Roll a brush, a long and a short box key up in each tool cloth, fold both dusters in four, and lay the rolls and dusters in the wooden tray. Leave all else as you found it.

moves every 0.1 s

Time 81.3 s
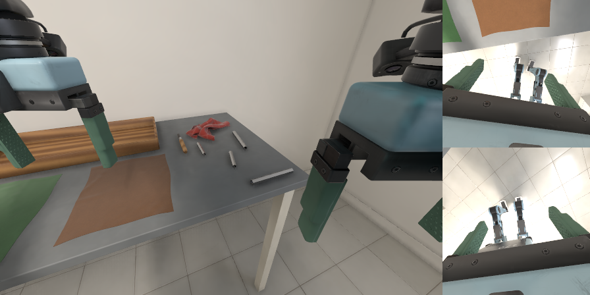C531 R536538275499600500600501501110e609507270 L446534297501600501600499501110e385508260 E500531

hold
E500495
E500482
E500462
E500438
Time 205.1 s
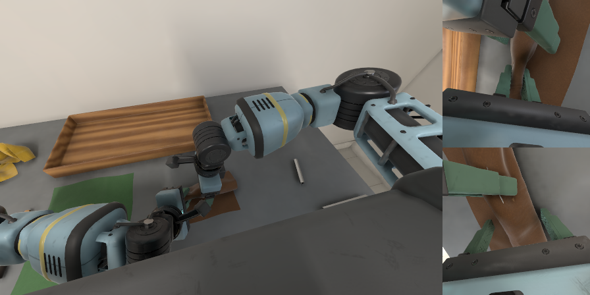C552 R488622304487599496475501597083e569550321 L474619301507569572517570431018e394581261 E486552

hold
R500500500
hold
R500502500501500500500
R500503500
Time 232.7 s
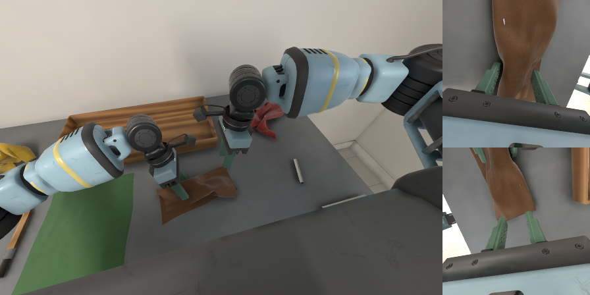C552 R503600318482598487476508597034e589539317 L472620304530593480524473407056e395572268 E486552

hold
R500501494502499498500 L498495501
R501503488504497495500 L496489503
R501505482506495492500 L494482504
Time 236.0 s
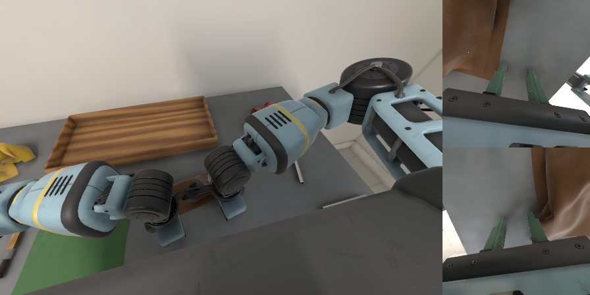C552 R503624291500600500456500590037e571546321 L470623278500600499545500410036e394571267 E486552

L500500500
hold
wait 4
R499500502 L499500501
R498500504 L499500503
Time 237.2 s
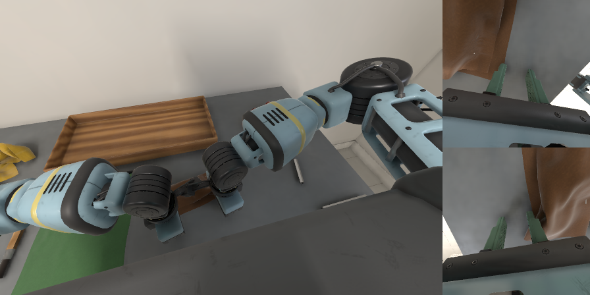C552 R502624294500600500456500590037e571546321 L469623280500600500545500410036e394571267 E486552

R497501505 L498500503
R497501505 L499501503
R498500505 L499501504
R498500505 L498500504
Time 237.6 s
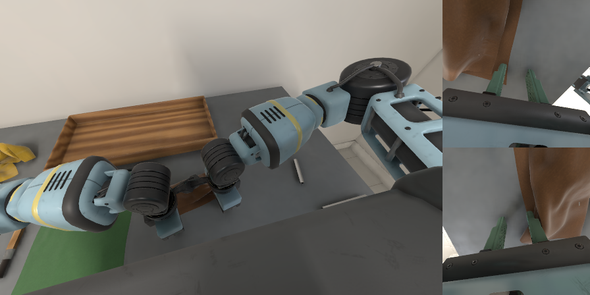C552 R501624296500600500456500590037e571546321 L468623281500600500545500410036e393570267 E486552

R497500505 L498500504
R497500505 L498500504
R498500505 L498500504
R498500505 L498500504501500500500
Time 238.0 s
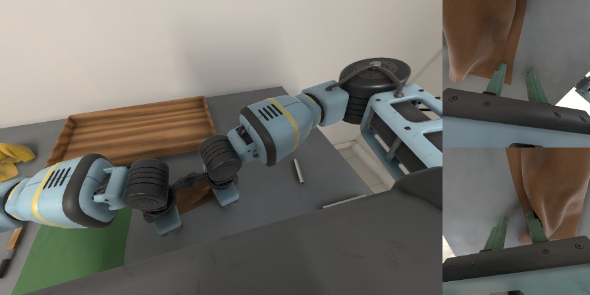C552 R500624298500600500456500590037e570546321 L467623283500600500545500410036e393570267 E486552

R497501505 L498500503
R497501505 L498500503
R497500505 L498500504
R498500505 L498500504
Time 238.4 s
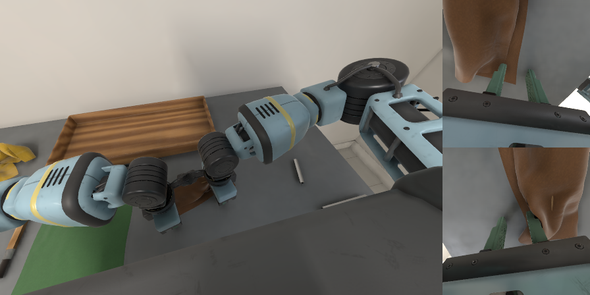C552 R499624301500600500456500590037e570546321 L467623285500600500545500410036e392570266 E486552

R498500505 L499501504
R498500504 L499501503
hold
hold
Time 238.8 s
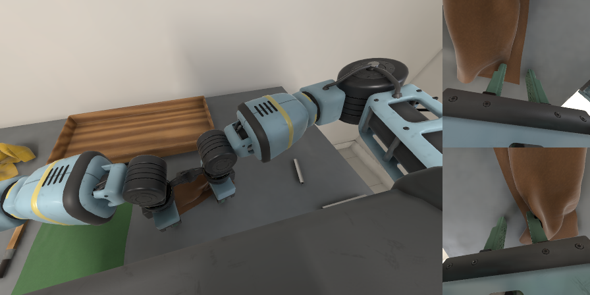C552 R498624302500600500456500590037e569546321 L466623286500600500544500410036e392569266 E486552

R500500500500499501500
hold
R500500501500500500500
hold
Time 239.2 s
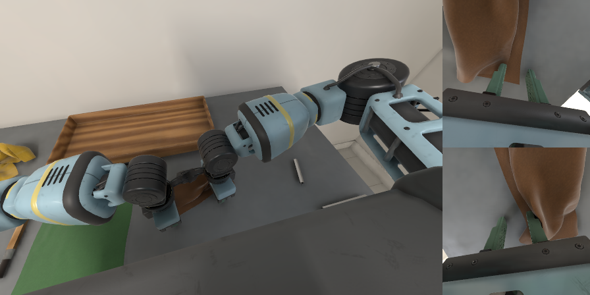C552 R498624302500600500456500590037e570546321 L466623286500600500545500410036e392570266 E486552

hold
hold
L501499498
L502499495
L503499493499501500500
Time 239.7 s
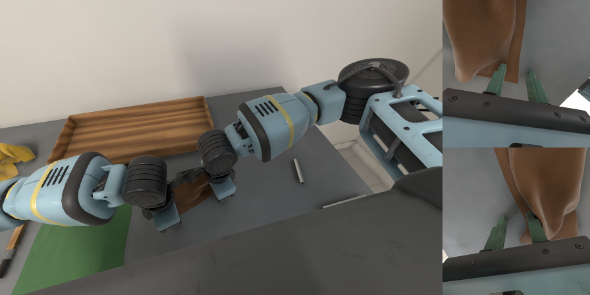C552 R498624302500600500456500590037e570546321 L467623285500600500545500410036e392570266 E486552

L503500493
L502500496
hold
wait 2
L500501500
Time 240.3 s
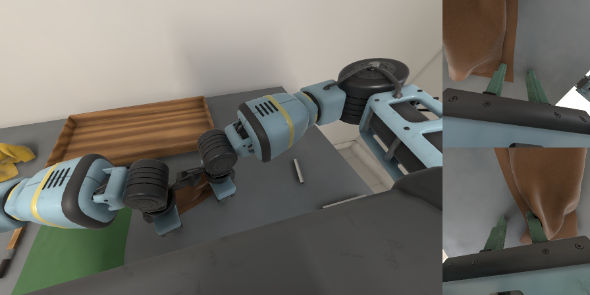C552 R498624302500600500456500590037e570546321 L467623283500600500544500410036e393570267 E486552

L500502500
L500503500
hold
L500502500
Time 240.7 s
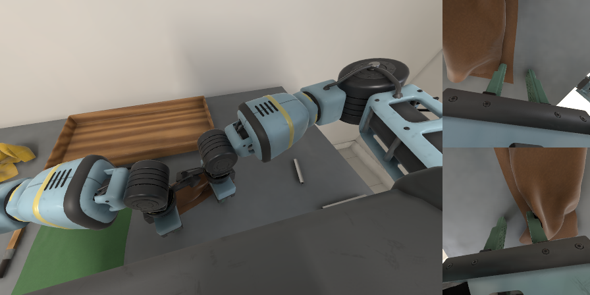C552 R498624302500600500456500590037e570546321 L467624283500600499544500410036e393570266 E486552

L500502500
L500503500
R500501500
hold
hold
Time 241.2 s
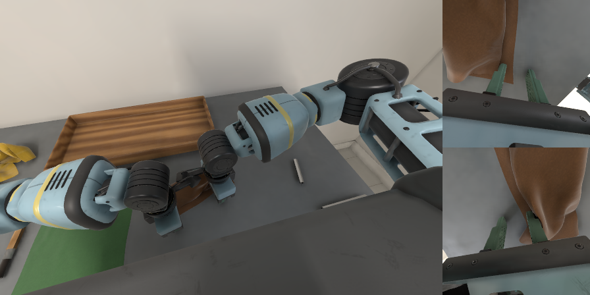C552 R498624302500600500456500590037e570547321 L467624283500600500544500410036e393571267 E486552

hold
L500503500500500500495
hold
L500502499499500500495
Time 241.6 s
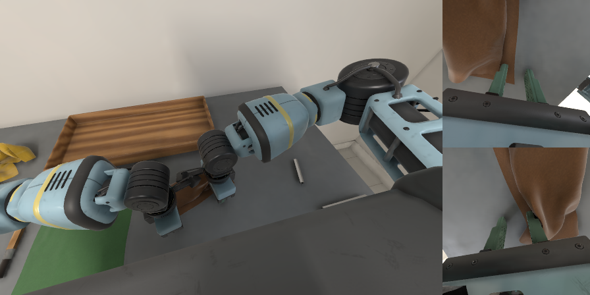C552 R498624302500600500456500590037e570547321 L467624283500600501544501410026e393571266 E486552

hold
L500502499499500500495
hold
L500502499500500500495
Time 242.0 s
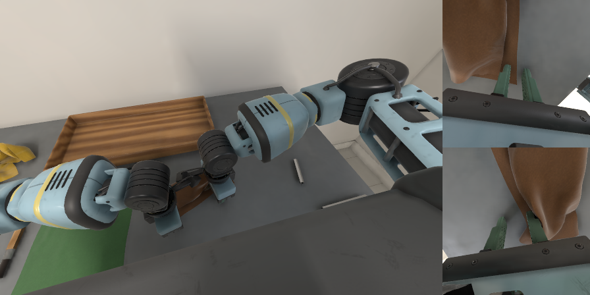C552 R498624302500600500456500590037e570547321 L467624283499600500544501410017e393571267 E486552

hold
L500502499499500500495
hold
L500502499499500500497
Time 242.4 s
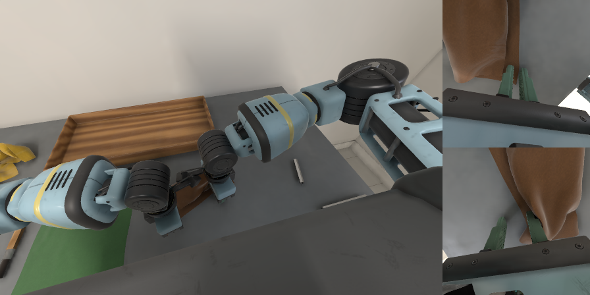C552 R498624302500600500456500590037e570547321 L467624283499600500544500410009e393571267 E486552

hold
L500502499500500500497
hold
L500502499499500500497
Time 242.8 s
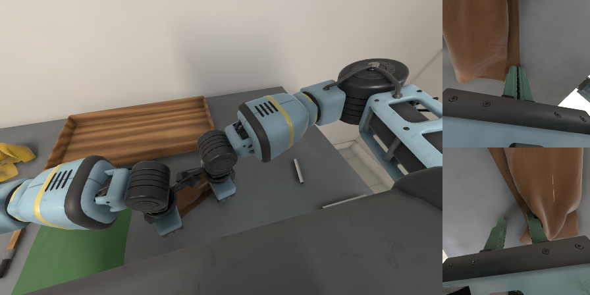C552 R498624302500600500456500590037e570547321 L468624283499600500544501410001e393571267 E486552

L500503499
hold
L500502499500500500505
hold
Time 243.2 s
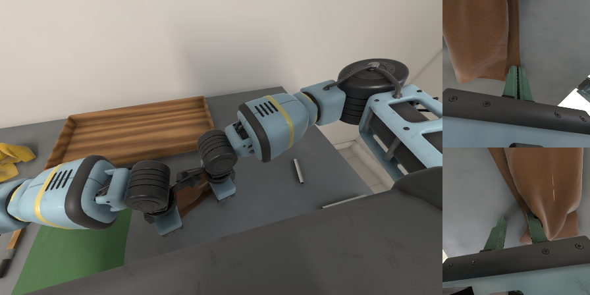C552 R498624302500600500456500590037e570547321 L468624283499600500544501410002e393571267 E486552

hold
hold
hold
L500503499
hold
L500502499
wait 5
R498500500500498500500
R496500499500495500500
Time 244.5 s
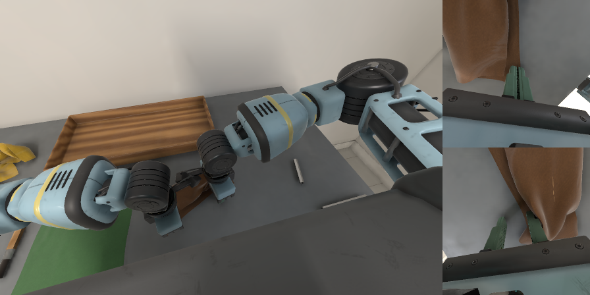C552 R497624302500600500454500589037e569547321 L468624283499600500544501410002e393571267 E486552

R495500498500494500500
R496500499500494500500
R496500499500494500500
R496500499500494500500
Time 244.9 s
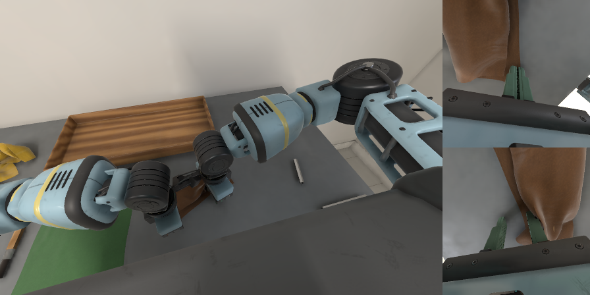C552 R496624301500600500445500584037e567547321 L468624283499600500544501410002e393571267 E486552

R497500499
hold
hold
hold
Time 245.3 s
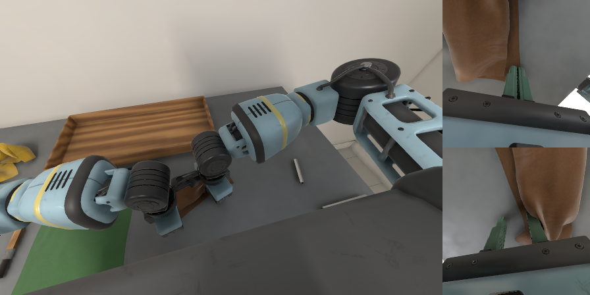C552 R495624301500600500444500583037e566547321 L468624283499600500544501410002e393571267 E486552

hold
hold
hold
hold
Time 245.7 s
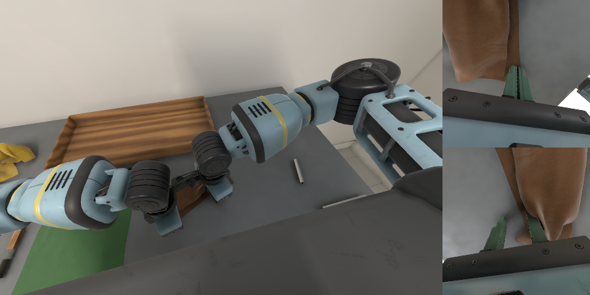C552 R495624301500600500444500583037e566547321 L468624283499600500544501410002e393571267 E486552

R500502500
R500503500
R500503500
R500503500
hold
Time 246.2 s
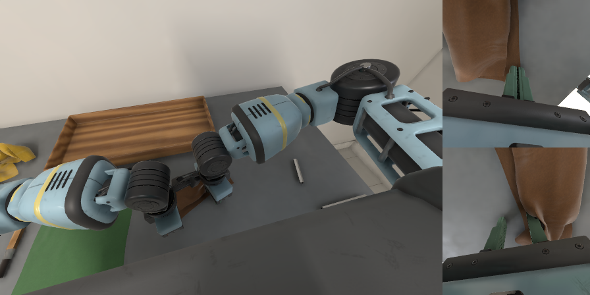C552 R495625301500600500444500583036e566547321 L468624283499600500544501410002e393571267 E486552

hold
hold
hold
hold
R500502500499500499495
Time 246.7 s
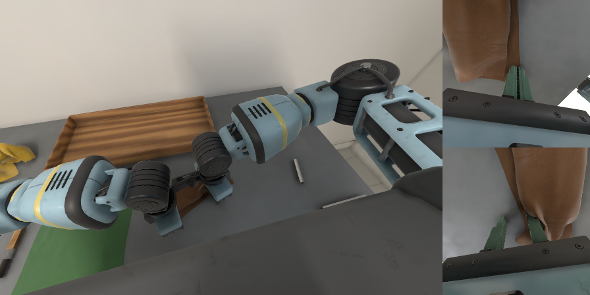C552 R495625301500600500444500583037e566547321 L468624283499600500544501410002e393571267 E486552

hold
hold
R501502500500500500495
hold
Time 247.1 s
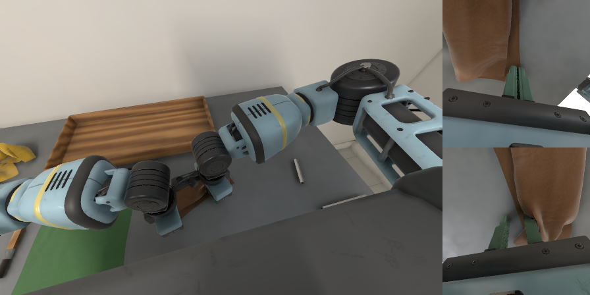C552 R495625301500600500444499583027e566547321 L468624283500600500544501410002e393571267 E486552

R501502499500500499495
hold
R500502500499499500495
hold
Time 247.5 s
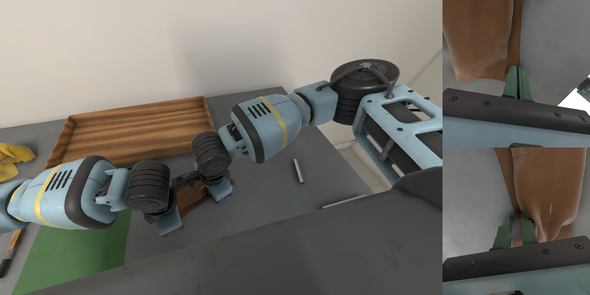C552 R495625301500600500444500583017e566547321 L468624283500600500544501410002e393571267 E486552

R501502500499500500495
hold
R501502499500500499497
hold
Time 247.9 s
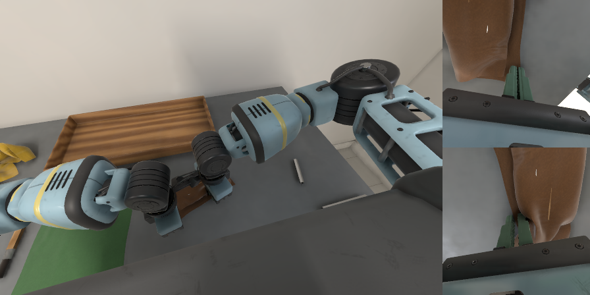C552 R495625301500600500444500583008e566547321 L468624283500600500544501410002e393571267 E486552

R501502499500500499497
hold
R500503500
hold
hold
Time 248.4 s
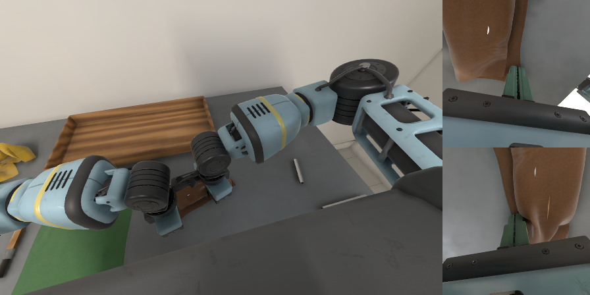C552 R495625301500600500444500583001e566547321 L468624283499600500544501410002e393571267 E486552

hold
hold
R501502499
hold
hold
R500503500
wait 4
R501502499
hold
hold
R500503500
hold
hold
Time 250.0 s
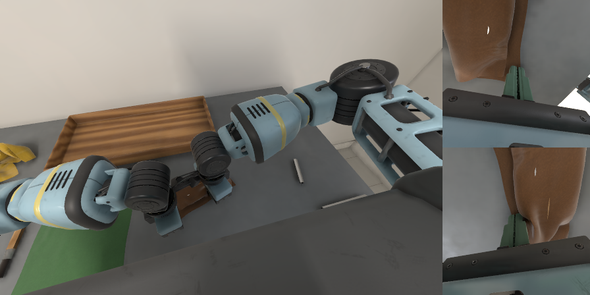C552 R495625301500600500444500583001e566547321 L468624283499600500544501410002e393571267 E486552

hold
hold
hold
R501502500
hold
hold
R500503499
hold
hold
hold
hold
R501502500
hold
R500503500
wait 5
R501502499
hold
hold
R500503500
hold
hold
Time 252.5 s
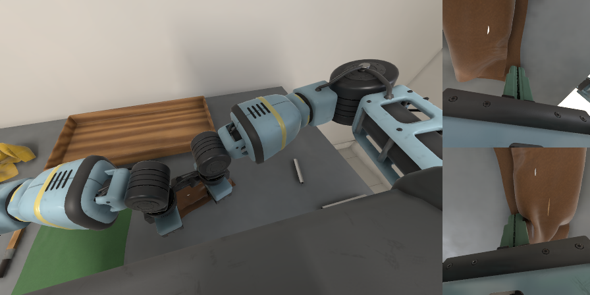C552 R495625301500600500444500583001e566547321 L468624283499600500544501410002e393571267 E486552

hold
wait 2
R501502500505500504500
R501502500509500507500
R501501500507500505500
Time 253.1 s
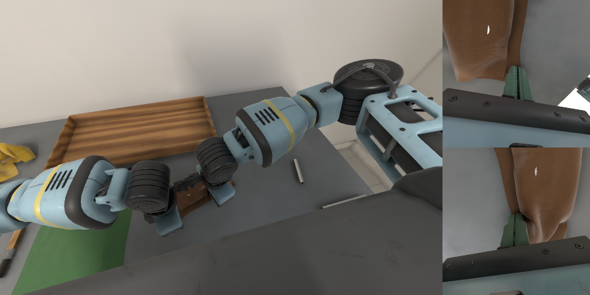C552 R495624301494599508444490582000e568547321 L468624283500600500544501410002e393571267 E486552

R500502500503500502500
hold
hold
R500502500500500500531
hold
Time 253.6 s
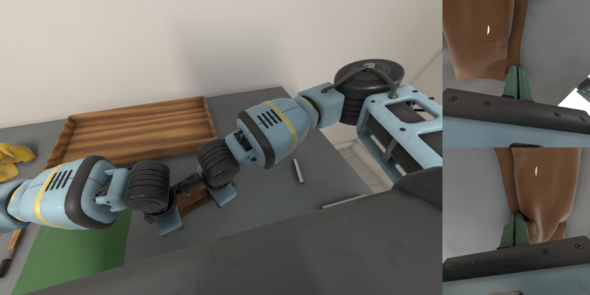C552 R495624301493599510444488582008e568547321 L468624283499600500544501410002e393571267 E486552

R500501500
hold
hold
R501503499
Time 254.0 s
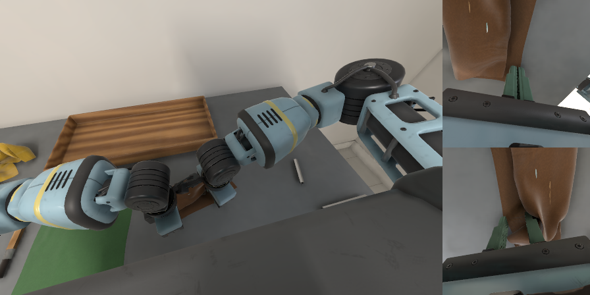C552 R495624301493599510444488582031e568547321 L468624283500600500544501410002e393571267 E486552

hold
hold
hold
R501502499
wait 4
R501503499494500496500
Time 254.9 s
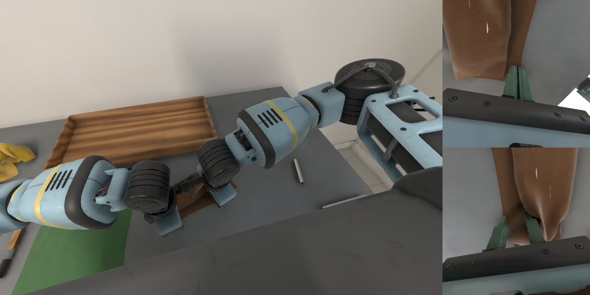C552 R495624301493599510444488582031e568547321 L468624283500600500544501410002e393571267 E486552

R501503499490500492500
R500502499492500494500
hold
hold
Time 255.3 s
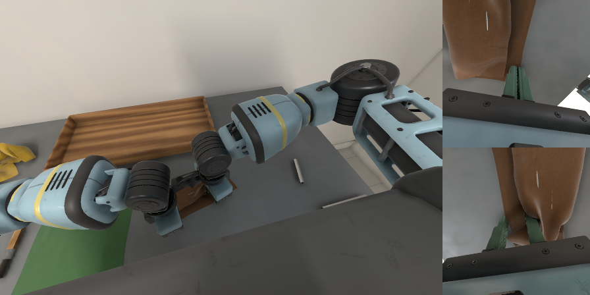C552 R495624301500600500444500583031e566547321 L468624283500600500544501410002e393571267 E486552

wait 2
R500503500
hold
R500502499
hold
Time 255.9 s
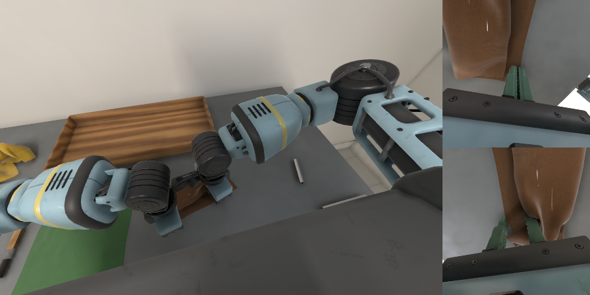C552 R495624301500600500444500583032e566547321 L468624283499600500544501410002e393571267 E486552

hold
hold
R500502500500500500495
hold
R500502499499500500495
